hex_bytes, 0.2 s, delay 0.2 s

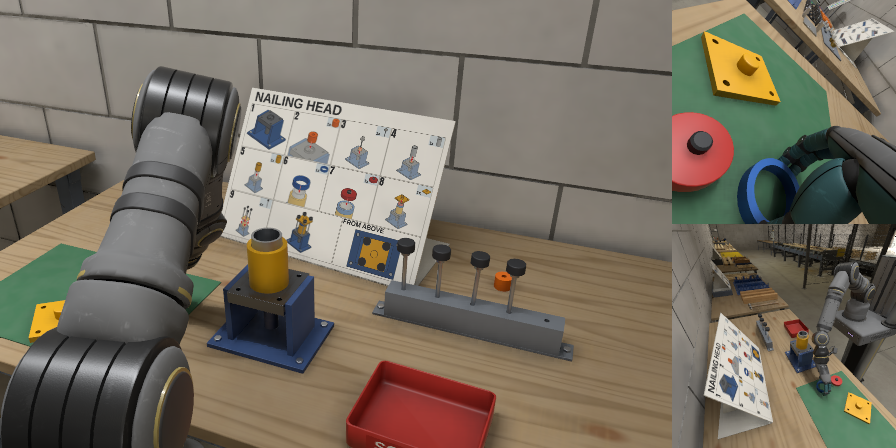R -281 589 824, 0 100 0, -78 0 63, 51, tips 13 8 104, 20 72 105, 6 71 105. Base. Camera 605, 0 47 88, 100 0 0

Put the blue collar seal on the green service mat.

8017FE7E58008008004B27FE7E280080281A80080081A802800800800
